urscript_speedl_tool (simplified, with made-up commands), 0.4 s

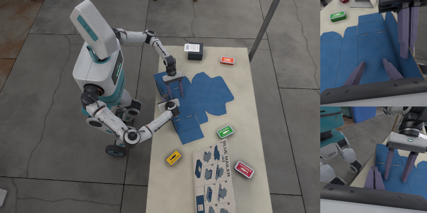R -22 1346 808, -24 65 73, 95 -1 33, 3. L 71 1389 848, 19 80 -57, -95 0 -32, 70. Base. Camera 2208, -3 87 48, 100 3 0

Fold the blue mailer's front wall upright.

right: speedl(in_tool([0.000, 0.000, 0.000, 0.00, 0.00, 0.00]), a=5)
right: rq_move(254)
left: speedl(in_tool([-0.002, -0.046, -0.096, 0.00, 0.01, -0.02]), a=5)
left: rq_move(115)
set_base([0.000, 0.000, 0.000])
